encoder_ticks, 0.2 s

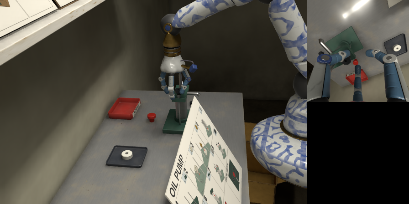R joints -13 21 -10 97 4 62 -39, 515 48 181, 1 1 -100, 75 66 1, 46, tips 0 -30 147, 27 15 147, -27 15 147. Torso joints 507. Base. Camera 117 1060 721, 38 -80 -47, -92 -39 -8
1895,2283,1938,3153,2096,2754,1606,46,0,-30,147,27,15,147,-27,15,147,507,0,0,2048

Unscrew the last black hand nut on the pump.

1917,2287,1932,3149,2097,2756,1578,46,0,-31,147,27,15,146,-26,16,147,507,0,0,2048
